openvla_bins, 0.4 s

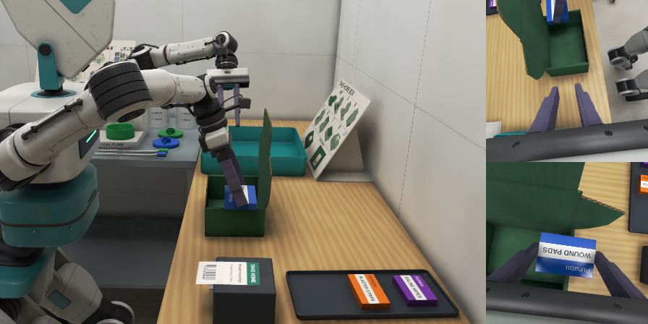R -6 68 1149, 35 88 31, 3 33 -95, 109. L -38 -116 1425, 7 97 -23, -100 5 -6, 31. Camera 564, 3 -94 -33

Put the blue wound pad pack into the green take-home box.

124 117 195 128 128 128 212 128 128 128 128 128 128 63
